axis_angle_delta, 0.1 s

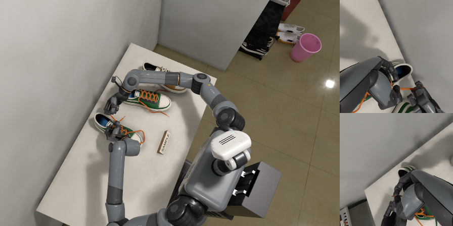R 603 -16 187, -24 96 -14, 53 1 -85, 0, tips 17 40 107, 24 49 108, 6 45 63, -14 43 56. L 565 2 159, 60 -75 -29, -33 -56 76, 3, tips 17 -32 108, 25 -61 109, 6 -44 75, -13 -40 66. Base. Camera 238 274 1452, 8 -35 -93, -86 -50 11

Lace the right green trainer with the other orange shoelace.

right thumb: 0.1 0.5 -0.2; index: 0.0 -0.4 -0.2; middle: 0.0 0.0 0.1; ring: 0.0 0.0 0.0
left position: 0.2 -0.1 0.1; rotation: -0.63 0.09 0.77 2.4; gripper: 0.3; thumb: 0.0 0.0 0.0; index: 0.0 0.0 0.0; middle: 0.0 0.0 0.0; ring: 0.0 0.0 0.0
base: 0.0 0.0 0.0
